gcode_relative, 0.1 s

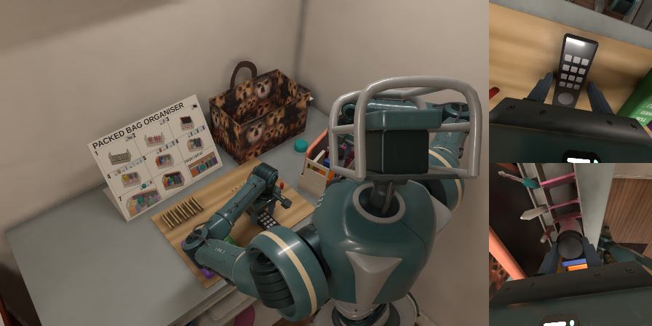R 412 -352 141, 1 1 -100, -95 -31 -2, 42. L 402 -11 33, 1 0 -100, -10 100 0, 65. Base. Camera -213 490 1102, 58 -40 -72, -56 -83 1

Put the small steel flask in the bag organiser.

T1 G91 G1 X0.1 Y0.1 Z-2.3 A0.0 B0.0 C0.0 S31.9
T2 G91 G1 X-0.4 Y0.5 Z-1.7
